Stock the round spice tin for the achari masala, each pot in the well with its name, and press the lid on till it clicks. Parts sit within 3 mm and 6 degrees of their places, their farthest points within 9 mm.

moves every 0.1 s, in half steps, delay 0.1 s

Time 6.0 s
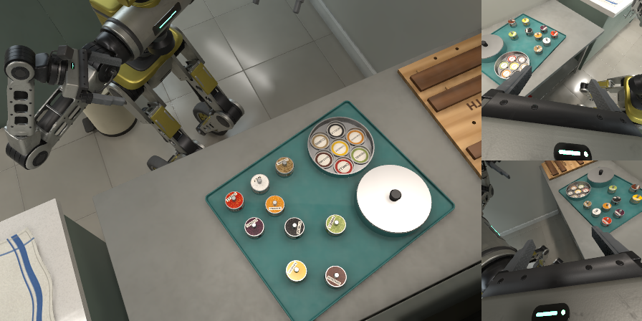C564 R412702404580557515520498402110e340735377 L506711464468558425413513548110e519736549

hold
R500494500 L500494500
R500480500e500480500 L500480500e500482500
R500464500e500464500 L500464500e500464500
R500456500e500456500 L500454500e500456500
R500456500e500456500 L500456500e500456500
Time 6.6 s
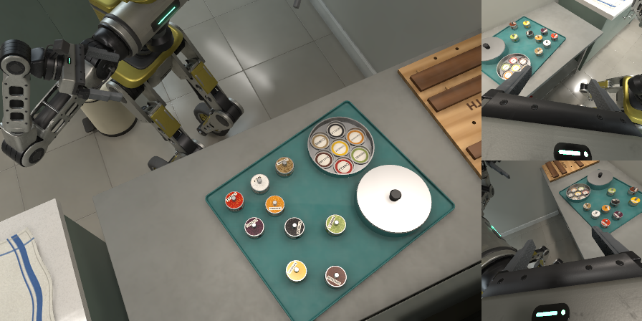C564 R412695404580557515520498402110e340728377 L505704464468558425413513548110e519730548

R500462500e500464502 L500464500e498460504
R500480500 L500480500e498476504
R500494500
hold
R500498500
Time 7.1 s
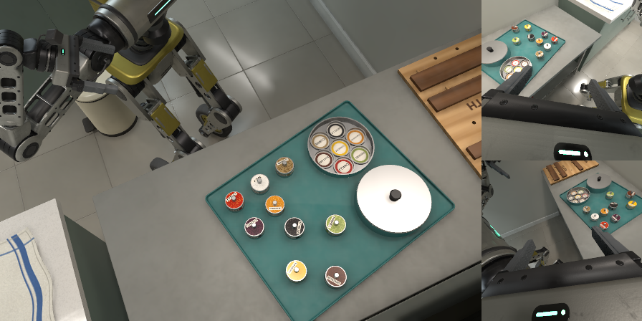C564 R412690404580558515520498402110e340723377 L506699464468558425413513548110e519724549

hold
hold
B500500504
B501500514
B502500527
R502500500 L502500502 B504500540
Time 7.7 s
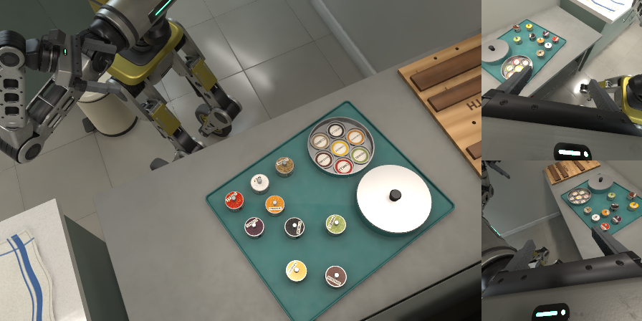C564 R415690404580557518524498403110e345723374 L507699468471558424411513544110e517724553

B505500552
R502500500 B506500562
L500500502 B506501569
B506501573
B506501575
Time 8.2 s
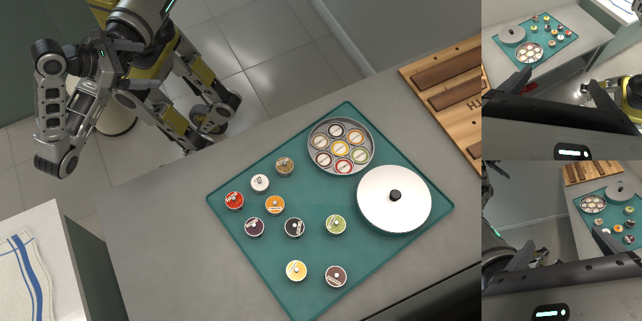C564 R438690407573558536546498411110e375723362 L512699491489558419403513522110e501724576

B506500575
R500500500 B506500572
B506500566
B505500558
B504500547
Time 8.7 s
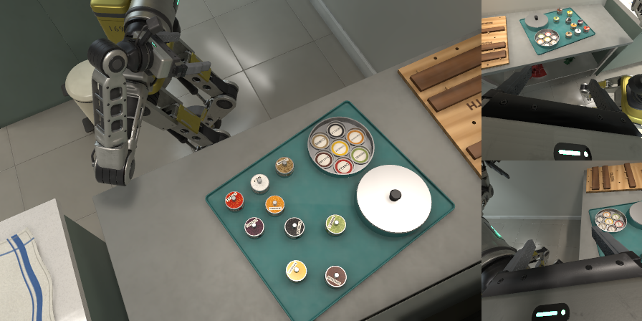C564 R460690416562558554567498426110e412723356 L510699516510558419401513497110e478724595

L500500498 B503500535
B502500522
B501500510
R498500498 L500500498
hold
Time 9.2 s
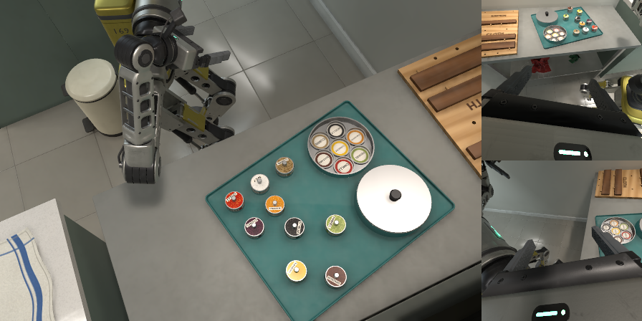C564 R466690420557558558572498431110e422723357 L509699523516558420401513490110e471724600

hold
hold
R509508486500504500460
R519516469500508500460
R533526447500512502460
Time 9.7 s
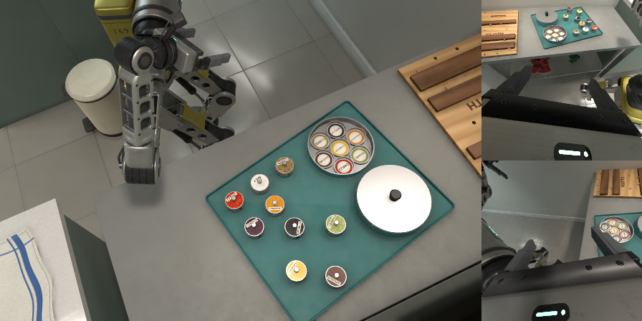C564 R468692416559557557570498429077e422725357 L509699523516558420401513490110e471724600

R543536430500518502460
R550542418500524504464
R552544412500528504500
R554544410500530502500
R554546410500532502500e479532515
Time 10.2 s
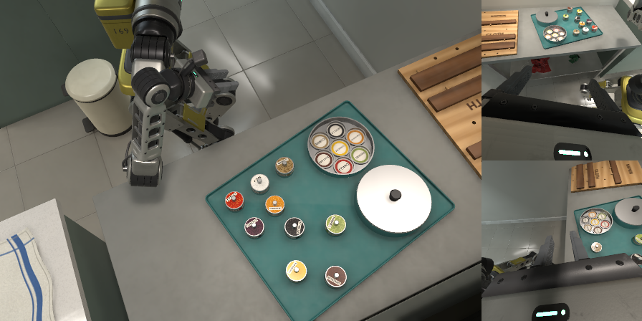C564 R481703395568559543554500416032e419738361 L509699523516558420401513490110e471724600

R554546410500536504500
R554546410500538504500
R554544408500538504500
R554544410500538504500
R552542412498538504500
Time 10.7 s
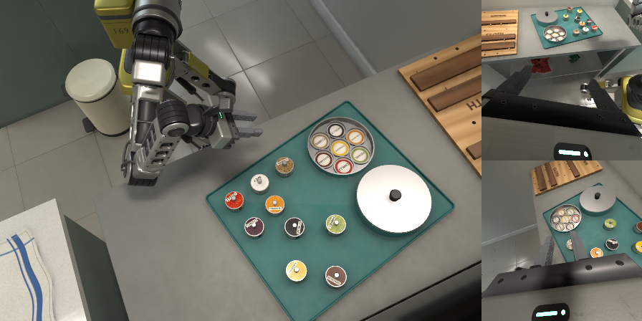C564 R495715371576562520523502403032e415742363 L509699523516558420401513490110e471724600

R552542412498538502500
R552542412500538502500
R552542414500538502500
R552540414500538504500
R552540412500538504500
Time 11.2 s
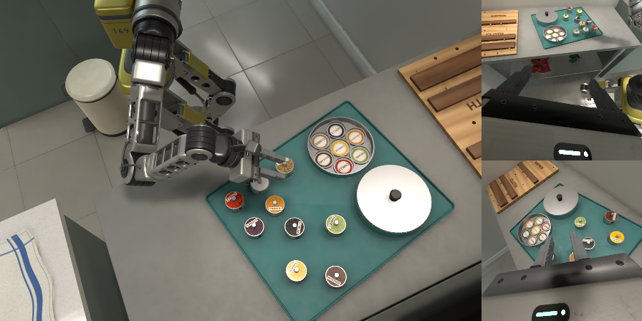C564 R509727348576565493489502401032e415740362 L509699523516558420401513490110e471724600

R554542410500538502500e511464484
R554542410500538502500e515458483
R554542412500536502500e523448481
R554540412498534502500
R554542412498532502500
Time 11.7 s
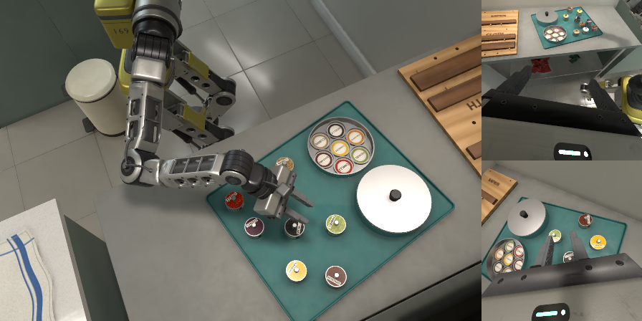C564 R523739324567567470457502409032e421728358 L509699523516558420401513490110e471724600

R552544414500530502500
R546546418500528502500
R540544424500526502500
R537546432500524500500
R539552444500520500500
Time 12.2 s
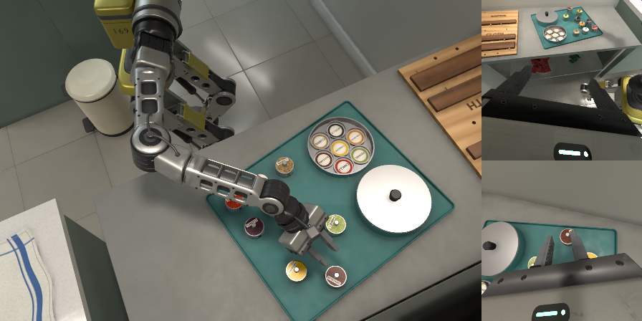C564 R534752303556569454437500423032e440698359 L509699523516558420401513490110e471724600

R530554463500512498500
R519546483e549508518
R508530494498502498500e528506509
R504514500
R502508502500500500500
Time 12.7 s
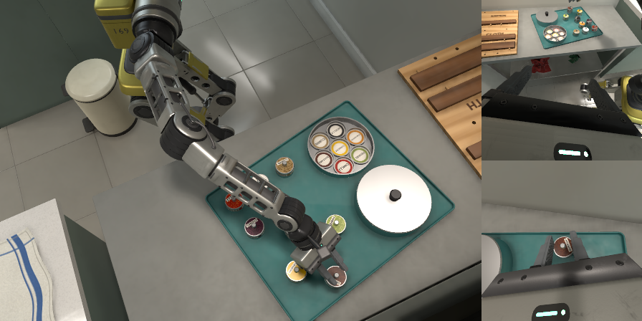C564 R538763297553569450432500427032e453699362 L509699523516558420401513490110e471724600

hold
hold
hold
R486494501500502500500
R470490505
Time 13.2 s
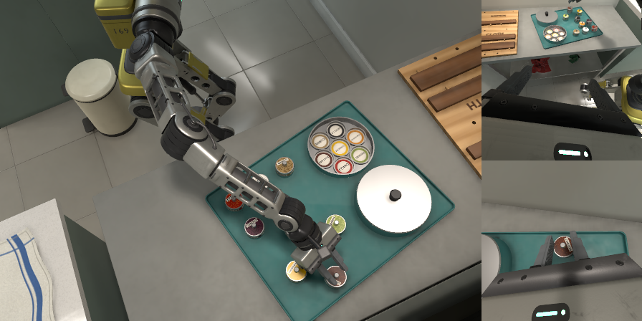C564 R537763298553569450432500427032e452699362 L509699522516558420401513490110e471724600

R452486508500504500500e435490481
R441484509502506500500e409516474
R438486509502508500500e395562471
R443492513500506500500e401616479
R449494514498506500500e420644498
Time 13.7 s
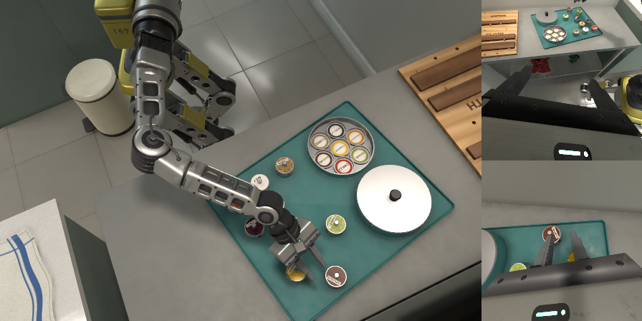C564 R522759300550569448428500430032e428710356 L509699522516558420401513490110e471724600

R451502510498506500500e447622512
R456516500498508500500e467574512
R474522499e484536507
R490518500e492514504
R498508500e500502500
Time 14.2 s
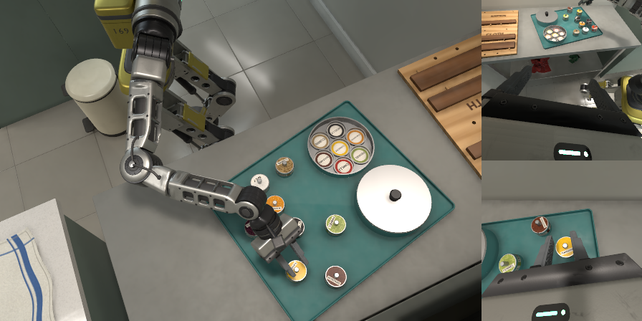C564 R514763302549568446425500433032e420729358 L509699523516558420401513490110e471724600

R500504500e504498498
Re500500500
hold
hold
R502512500
R500526502
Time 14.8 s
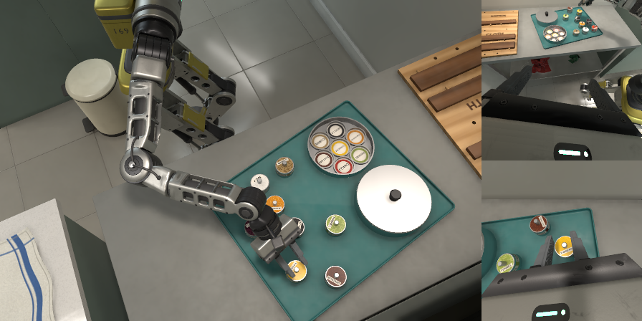C564 R514763302549568446425500433032e420729358 L509699523516558420401513490110e471724600

R500534502
R500536502
R500528500
R500520500
R500510500
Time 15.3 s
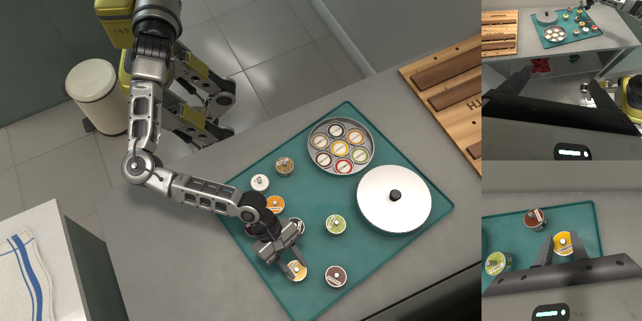C564 R514771302549568446425500433032e420731359 L509699522516558420401513490110e471724600

hold
hold
R500500500502500500468
hold
hold
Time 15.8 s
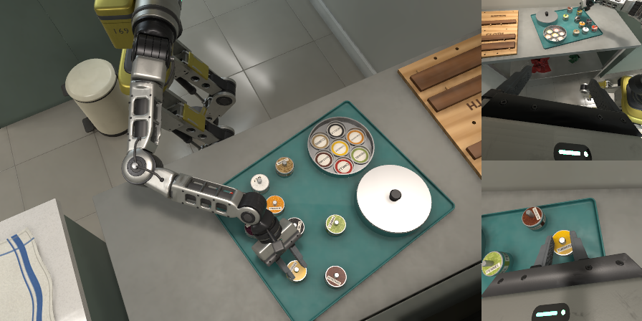C564 R514772302549569446425501433012e420731359 L509699523516558420401513490110e471724600

hold
R500492500
R500478500
R502458504
R506438510498496500500
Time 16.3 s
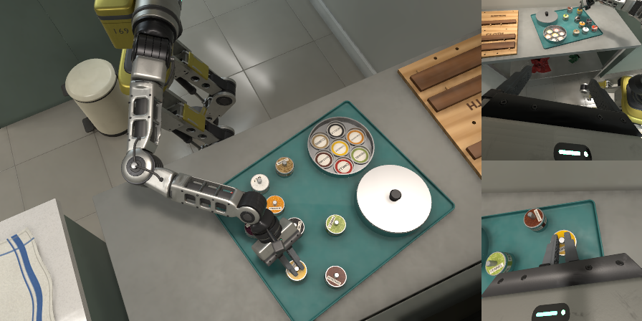C564 R514768303549569446425501433012e420730358 L509699522516558420401513490110e471724600

R513430531498490502500
R523434559500486500500
R534452582500484500500
R540476596500480500500
R543492602500478500500
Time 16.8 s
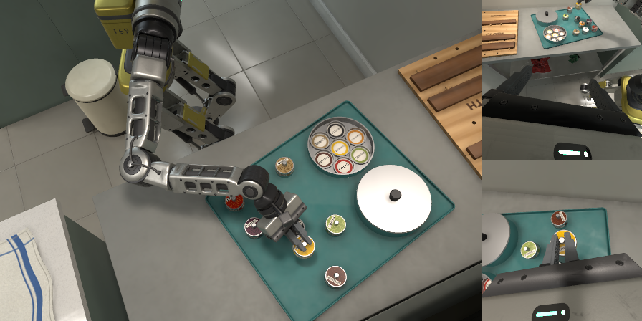C564 R522754322556569454437499423012e421728358 L509699523516558420401513490110e471724600

R543498602502478500500
R543500604502476500500e516464493
R543498604500474500500e518446491
R543498604500474500500e528428495
R543500604500474500500e540410496
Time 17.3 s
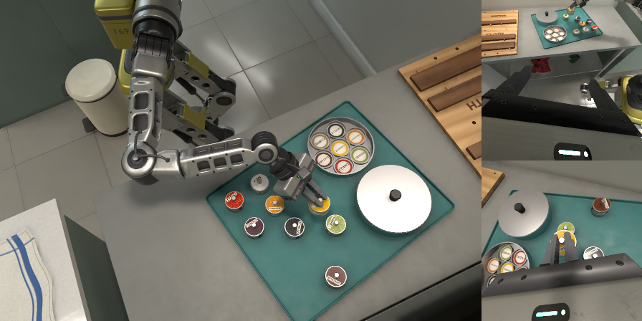C564 R533754347564569466453499412012e426715356 L509699522516558420401513490110e471724600

R541496602500476498500e550398506
R541502604502476500500e557404515
R543500604502476500500
R543500604500478500500
R539500600500482500500
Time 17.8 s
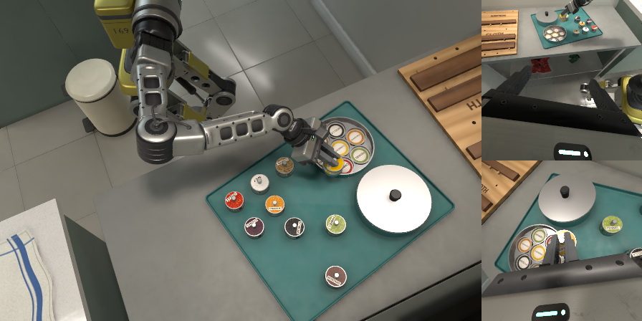C564 R544753375570569480473500404012e443692360 L509699522516558420401513490110e471724600

R536502590500484500500
R529508571500488500500
R522514553502492500500
R513514531502494500500
R505508512
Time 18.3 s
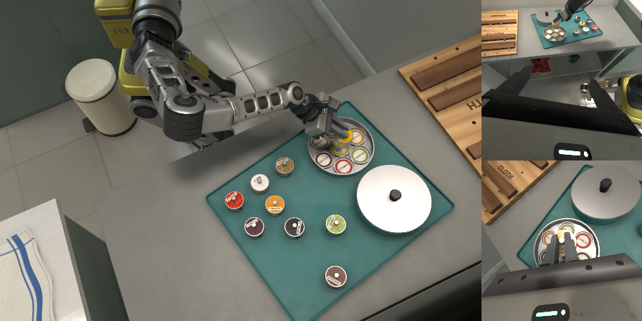C564 R552756393571569488483500401012e456686367 L509699523516558420401513490110e471724600

R502504502
hold
hold
hold
R498514500
R498530500
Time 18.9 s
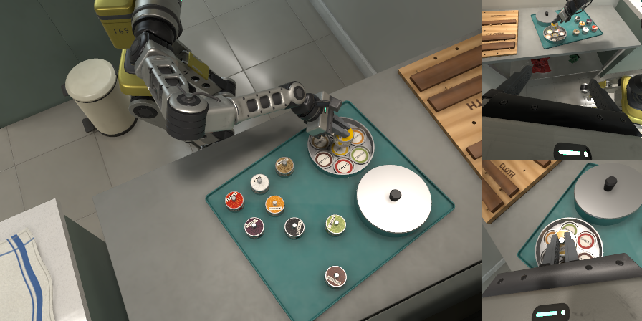C564 R552757393571569488484500401012e457687367 L509699523516558420401513490110e471724600

R500546500
R500552500
R498544500
R500530500
R500520500
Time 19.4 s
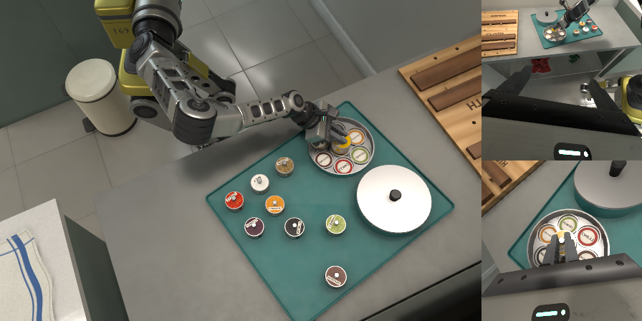C564 R552768393571569488484500401012e460693367 L509699522516558420401513490110e471724600

R500516500e510500506
R500510500e508496506
hold
hold
R498502500500500500520
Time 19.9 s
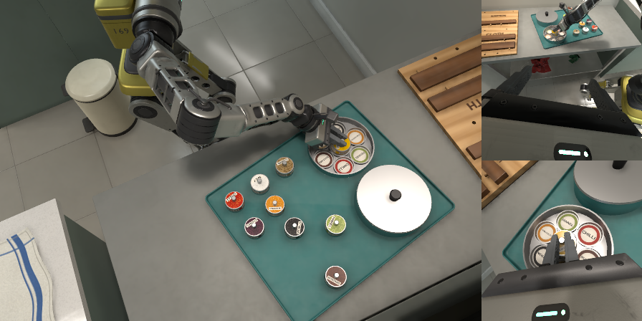C564 R552771393571569488484500401012e462693368 L509699523516558420401513490110e471724600

hold
hold
hold
R500496500
R500482500
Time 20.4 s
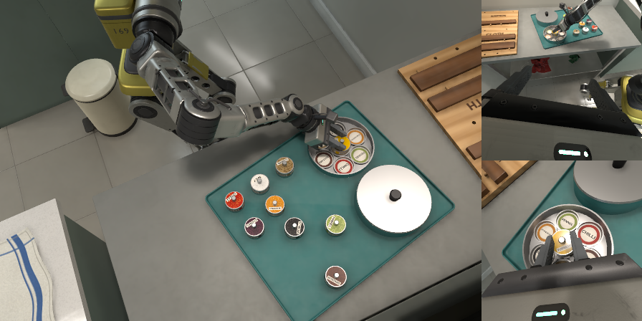C564 R551771393571569488484500401032e461693368 L509699523516558420401513490110e471724600

R498466498
R484446491500504500500
R467434480500508500500
R440446465500512502500
R420468454500512502500
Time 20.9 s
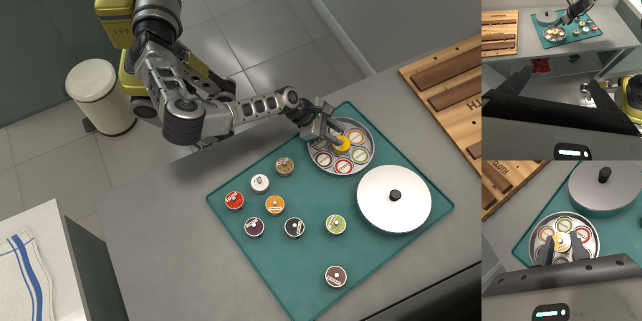C564 R544758389571569485478500402032e450689364 L509699523516558420401513490110e471724600

R426488458500512502500
R441498469500510502500
R451500474500508502500
R453500474500508502500
R453502474502508502500
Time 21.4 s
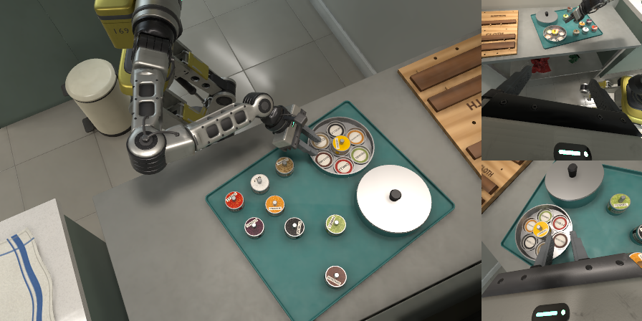C564 R528756380568570479470500405032e428711356 L509699523516558420401513490110e471724600

R449502474502510502500
R445502469500512502500
R438500463498512502500
R422500454500514502500
R408500448502518504500
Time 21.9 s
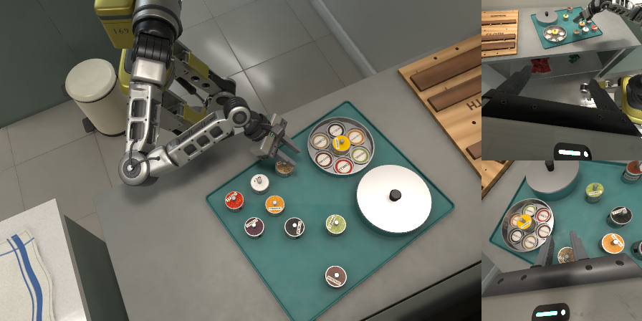C564 R512756372565571473461501408032e412741364 L509699523516558420401513490110e471724600

R402500445500520504500e422550548
R402500445500518504500e422538550
R402500445500518504500e423532552
R404504447500516502500
R414510452500514502500
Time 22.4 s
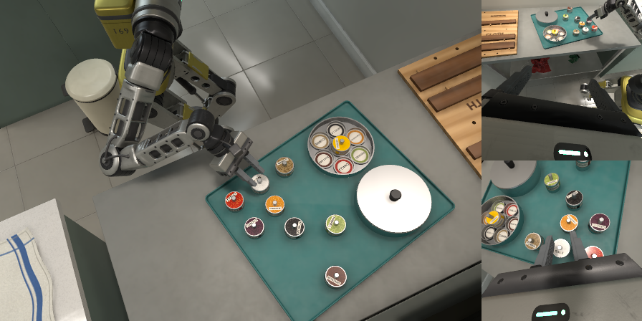C564 R485757358558573464447500415032e392753378 L509699523516558420401513490110e471724600

R430518461500510502500
R455528474500506502500
R477530485500504502500
R490520494
R498510498500502500500
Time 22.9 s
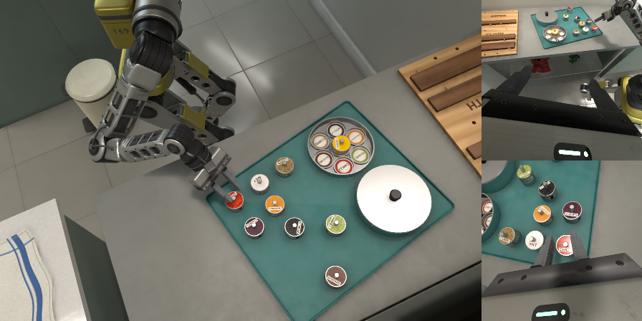C564 R474763351555574461442500418032e383757389 L509699523516558420401513490110e471724600

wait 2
R500500500
hold
R500504500
R500516500
R500528500
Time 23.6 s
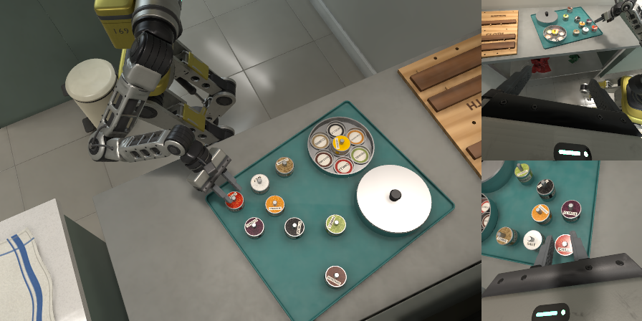C564 R474764351555574461442500418032e383757390 L509699523516558420401513490110e471724600

R498534500
R500534500
R500528500
R500518500
hold
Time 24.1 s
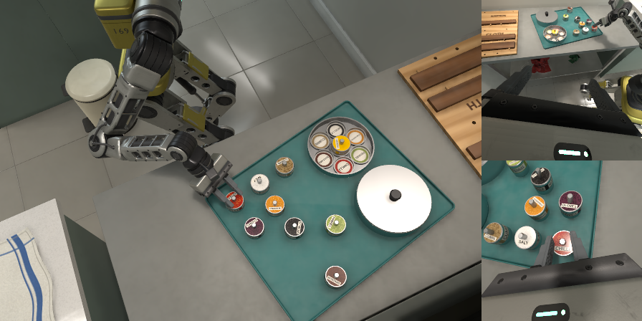C564 R474772351555574461442500418032e381759394 L509699523516558420401513490110e471724600

hold
R500500500500500500468
hold
hold
hold
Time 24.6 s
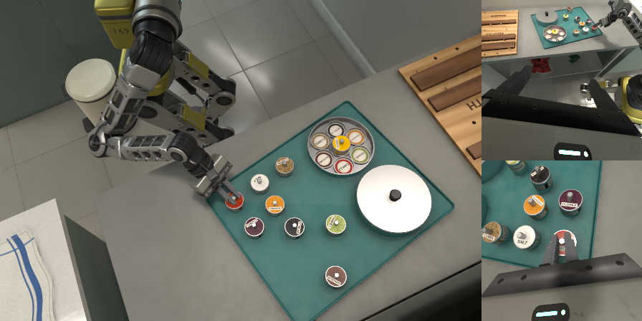C564 R474772351555574461442500418012e381759394 L509699523516558420401513490110e471724600

R500498500
R500488500
R500474500
R506454502500498500500
R514434505e520476453
R537430514500494500500
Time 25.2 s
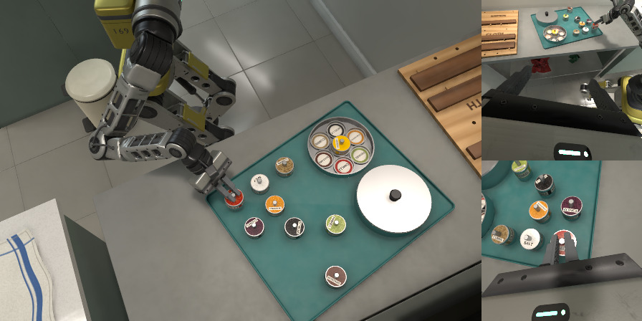C564 R475763352555574462443500418012e384756388 L509699522516558420401513490110e471724600

R565438521500490500500
R587460528500488500500
R597480533500488500500
R600492535500488500500
R602498535500486498500e573438441
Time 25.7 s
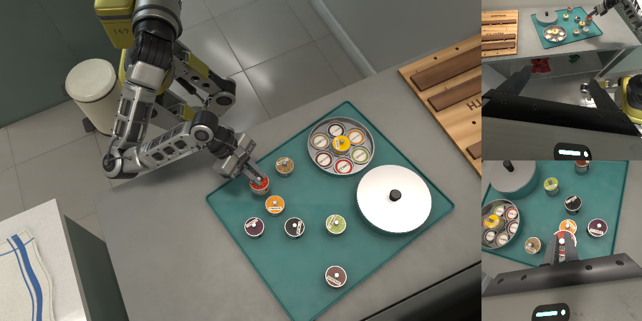C564 R498753359558575468451500413011e403746368 L509699522516558420401513490110e471724600

R604500535500484498500e575428447
R604498537500484498500
R598498535500486498500
R593500532500486500500
R587498528500488500500
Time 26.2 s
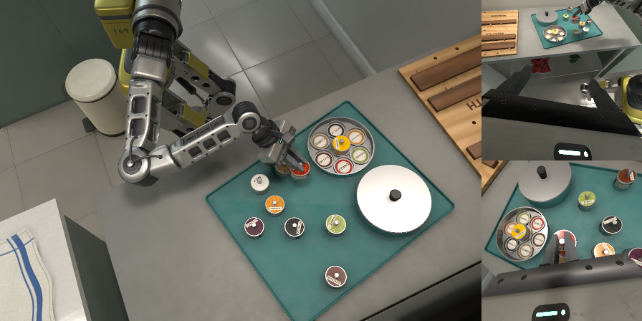C564 R525754368562575475463499407011e424720356 L509699522516558420401513490110e471724600

R585498528500490498500e586344506
R585500530502490498500e593376526
R584508534502488500500
R581506528502490500500
R563512523
